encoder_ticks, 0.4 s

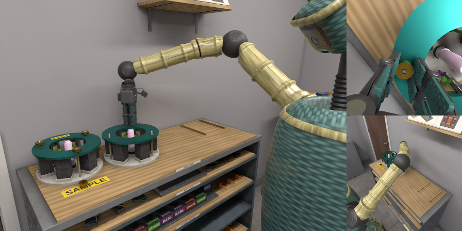R joints 130 17 45 79 -45 -73 11, 849 -73 1023, 0 0 -100, -48 88 0, 25. Torso joints 511. Base. Camera 46 690 1362, 56 -78 -28, -81 -59 0
3531,2243,2560,2952,1539,1214,2172,25,511,0,0,2048

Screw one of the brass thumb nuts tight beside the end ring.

3581,2181,2445,2951,1661,1266,2703,17,512,0,0,2048
